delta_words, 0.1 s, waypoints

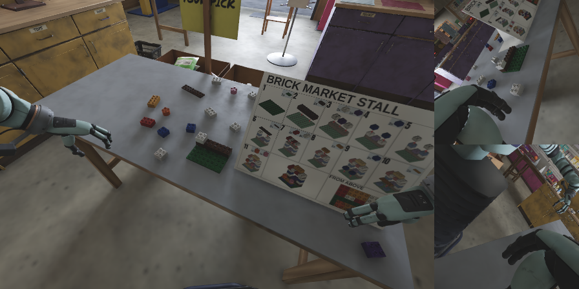R 326 388 115, -2 100 1, -100 -2 3, 51, tips 13 7 104, 17 71 105, 4 71 105. L -328 380 300, 0 100 0, -87 0 -49, 51, tips 13 -7 104, 18 -71 105, 3 -71 105. Base. Camera 1272, 1 76 64, 100 -2 0

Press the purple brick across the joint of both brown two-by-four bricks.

R right 33 down 35 near 24 tipnear 1 ccw 2 tipright 1 open 1i500500500m500500500 L right 0 tipaway 0 open 1t500500500i500500500m500501500 B500500500
